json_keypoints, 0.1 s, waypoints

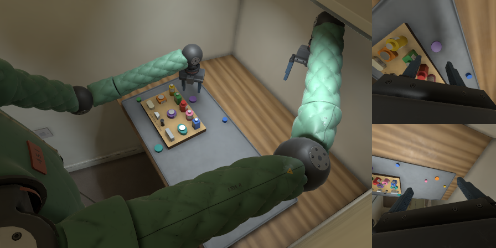R 974 -126 367, -24 -13 -96, 35 -93 3, 110. L 790 277 110, -1 0 -100, 64 -77 0, 62. Camera 233 -410 1085, 35 46 -82, 79 -61 -1
{"right": {"points": [1003.1, -111.4, 482.2, 951.4, -65.7, 364.5, 997.5, -187.2, 368.9]}, "left": {"points": [790.6, 277.3, 230.1, 816.1, 245.6, 110.0, 763.7, 308.4, 110.2]}}

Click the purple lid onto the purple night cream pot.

{"right": {"points": [1002.6, -112.2, 482.5, 950.9, -66.6, 364.7, 997.0, -188.0, 369.2]}, "left": {"points": [802.8, 283.2, 191.8, 829.9, 252.0, 72.0, 776.6, 314.0, 71.6]}}
